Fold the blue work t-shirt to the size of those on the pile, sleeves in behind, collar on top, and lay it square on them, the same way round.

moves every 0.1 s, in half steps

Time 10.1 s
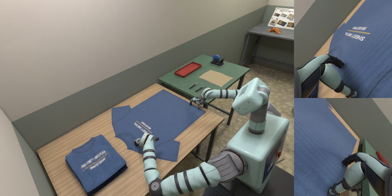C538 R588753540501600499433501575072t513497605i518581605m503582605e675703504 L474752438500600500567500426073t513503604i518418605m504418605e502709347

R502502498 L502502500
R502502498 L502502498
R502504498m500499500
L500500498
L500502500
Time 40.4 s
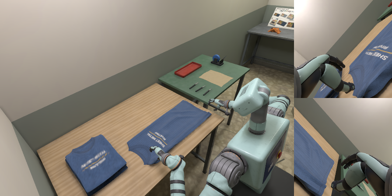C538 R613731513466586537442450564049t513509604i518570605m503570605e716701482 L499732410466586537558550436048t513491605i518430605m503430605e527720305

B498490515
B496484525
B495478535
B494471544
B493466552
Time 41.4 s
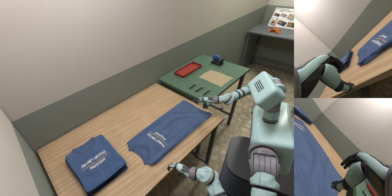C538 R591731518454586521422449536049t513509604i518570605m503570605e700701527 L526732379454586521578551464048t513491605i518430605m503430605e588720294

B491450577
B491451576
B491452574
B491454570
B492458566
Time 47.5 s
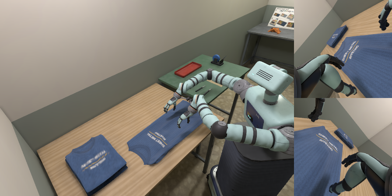C538 R530733509486599492415483450064t513501604i518578605m503578605e619689566 L550728466500600500589500545064t513499605i518422605m503422605e585676403

R455522486507482488500 L502544498502496500500
R459528487507484490500 L502542498500496500500
R459528487509484491500 L502540498
R457528487509484491500 L502538496500498500500
R461528487509486493500 L502538496
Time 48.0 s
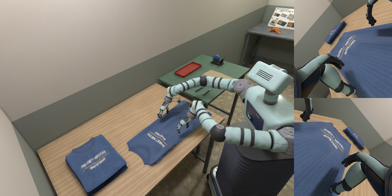C538 R519741506497600496422495437064t513501604i518578605m503578605e604696553 L550740466500600500588500548064t513499605i518422605m503422605e586683404

R475524490506490494500 L502534498500498500500
R490522495 L502530498500496500500
R498522498502498500500 L504526498
R498518500 L504520498502498502500
R498510498502500500500 L502508498
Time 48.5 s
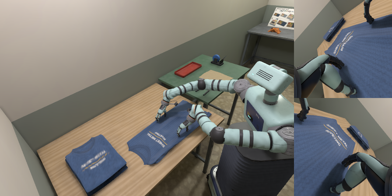C538 R514749505500600499426499433064t513501604i518578605m503578605e599700547 L550749466500600500587500550064t513499605i518422605m503422605e587689406

hold
hold
hold
hold
L502498498
hold
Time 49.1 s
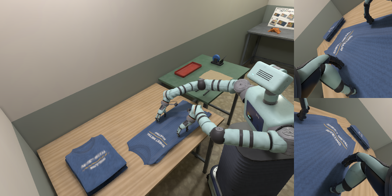C538 R514749505500600500426500433064t513501604i518578605m503578605e599700546 L550749466500600500587500550064t513499605i518422605m503422605e587689406

R502494498
hold
hold
hold
R502500498 L502500498
R502508498 L502506498
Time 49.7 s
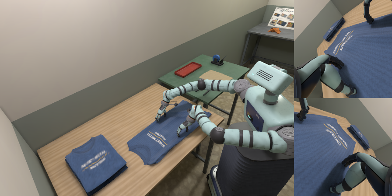C538 R514749505500600500426500433064t513501604i518578605m503578605e599700546 L550749466500600500587500550064t513499605i518422605m503422605e587689406

R502510498 L502508496
R502508498 L504504496
R502504496 L504502498
R504504496 L502502498
R504504498 L502500498
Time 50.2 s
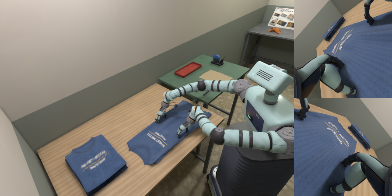C538 R514753505500600500426500433064t513501604i518578605m503578605e599701546 L550752466500600500587500550064t513499605i518422605m503422605e587691406

R502504498
R502504498 L502500498
R502506498
L502500498t499501499
Ri500501500
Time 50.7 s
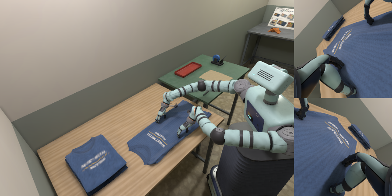C538 R514753505499600499426499433064t513500604i518577605m503577605e599702545 L550752466500600500587500550064t513499604i518422605m503422605e587691406

L500500498
L500500498
Rm501501501 L500500498
hold
Lt500500501
Rt500501501m500501501 Lm501499500
hold
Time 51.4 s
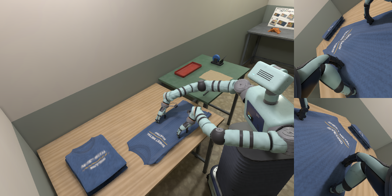C538 R514753505499600499426499433065t512500605i518577605m503577605e599702545 L550753466500600500587500550065t513500605i518422605m503422605e588692406

Ri500502500
L502500498
R502504500t500502500i500498500m500499500
Rt501507500i500494500m500497499 L500502498
Rt501513500i500490500m500495499
Rt501513500i500491500m500495500 L502502498
Rt500509500m500496500 Lm500499500
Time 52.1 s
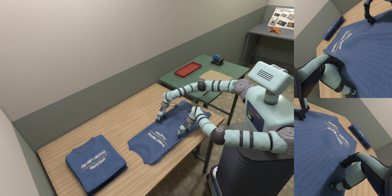C538 R514753505500600500426499433051t513508605i518571605m503573605e599702545 L550753465500600500587500550065t513500605i518422605m504422605e588692406

Rt500505500m500496501
Rt500503500
Rt500502500
Rt500501500m500498500
R504504500i500499500 Lt500499499m499499500
Rt500500499
R502504500 Li500499500
Li500499501
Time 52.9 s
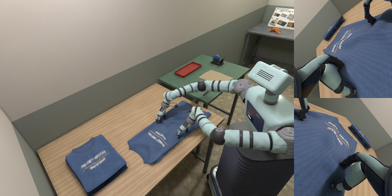C538 R514753505500600500426499433049t513508605i518570605m503570605e599702545 L550753466500600500587500550065t513499604i518422605m503422605e588692406

Rt501509500i500494500m500496500 Lt500493500i500506500m500505500
Rt501521498i500486498m500491499 L500502498t500493501i500505500
Rt502532493i499479496m500487498 Lt500493501m500505501
Rt503532490i499478494m500486497 L502504498t500494501i500505500m500505501
R502504500t502524490i500482494m500487497 Lt500495500m500505500
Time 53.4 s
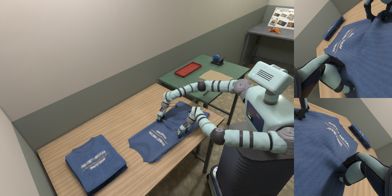C538 R514753505500600500426499433005t514535600i517551602m503556603e599702545 L550753466499600500587501550054t512494605i518428605m503427605e588692406

Ri500486495m500489498 Li500505500m500505500
R502502500t501514494i500486496m500492499 L502502498i500505500m500505500
R502504500t501516493i499485495m500492498 Lt500495500i500505500m500505500
Rt502517492i499484494m501491498 L502504498i500505500m500505500
Rt502519491i499483493m501491497 Lt500495500i500505500m500505500
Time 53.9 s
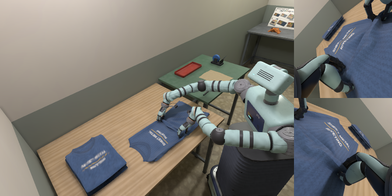C538 R514753505499600499426499433002t514535601i517549603m503551603e599702545 L550753466499600500587500550046t512491604i518433605m503432605e588692407

Rt502520490m501490497 Lt500495500i500505500m500505500
Ri501482493 Li500505500m500505500
Rt503521490m500491497 Lt500495500i500505500m500505500
R502508500t502522489i500481492m500490496 L502506498i500505500m500505500
Rt501523488i494485493m500489496 Lt500495500i500505500m500505500
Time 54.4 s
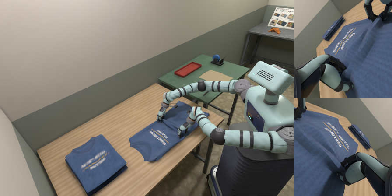C538 R514753505499600499426499433001t514534601i519547604m504549604e599702545 L550753466499600500587500550036t512488605i518439606m503439605e588692407

R502506500t502524488i495484492 L502504498t500495500i500506500m500505500
R500506502t503524488i501481491 Lt500495500i500506500m500505500
Lt500495500i500506500m500505500
Rm500490496 Lt500494500i500507500m500505500
Rt503525487m500489495 Lt500494500i500507500m500505500
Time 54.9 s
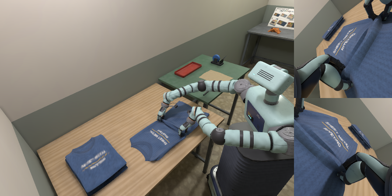C538 R514753505499600499426499433001t514534602i516548604m503548605e599702545 L550753466499600500587500550026t512484605i518446606m503445605e588692407

Ri500480490 Lt500494500i500508499m500505500
R502506502 Lt500493500i500508499m500505500
Lt500493499i500508499m500505500
L502504498t500492500i500507500m500505500
Lt500492499i500507499m500506500
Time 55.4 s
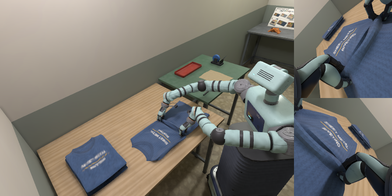C538 R514753505499600499426499433001t514534602i518547605m503547605e599702545 L550753466499600500587500550014t513479605i518454607m503452606e588692406

Lt500492500i500508498m500506500
Lt500497499i500508497m500506499
Li499506498m500506499
Li499501500m501506500
R502504500 Lt501488498i499504499m501502499
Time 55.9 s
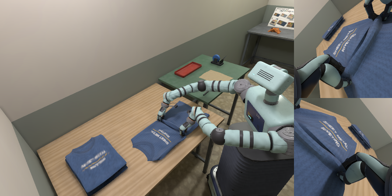C538 R514753505499600500426499433001t514534602i518547605m503547605e599702545 L550753465500600500587500550009t513479605i518458606m503458606e588692406

R502506500 Lt502475492i498512494m501505496
Lt504464485i497520489m501510493
L500502498t504463483i497521488
L500502498
L500504498i497521488m502510494
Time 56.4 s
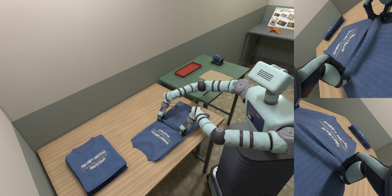C538 R514753505499600500426499433001t514534602i518547605m503547605e599702545 L550753466500600500587500550003t512475605i517459605m502459605e588692407

Lt505464483i497522488m503511494
hold
hold
Lt505463482i497523487m502513493
hold
hold
Li497523487
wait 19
R502494502 L502492496
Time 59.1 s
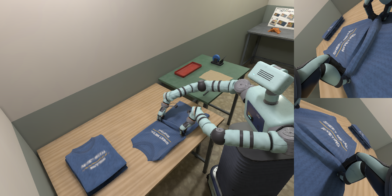C538 R514753505499600500426499433001t514534602i518547605m503547605e599702545 L550753466500600500587500550003t512475605i518460605m503459605e588692407

R502482502502500498500 L500482496
R502474502 L500476496498500500500
R504468498 L504470496
R504458496m501489495 L504460496500502500500
R502452496 L502452496
